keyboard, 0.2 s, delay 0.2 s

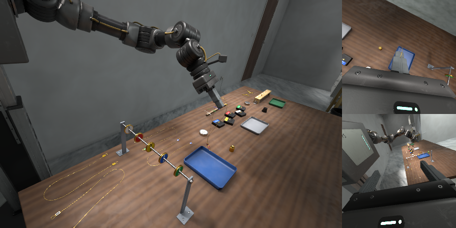R -602 102 82, 69 7 72, 72 7 -69, 110. L 202 243 516, 61 72 -34, -50 1 -87, 0. Base. Camera 498, 5 50 86, 99 -10 0

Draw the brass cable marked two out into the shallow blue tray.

L> a2 f13 s12
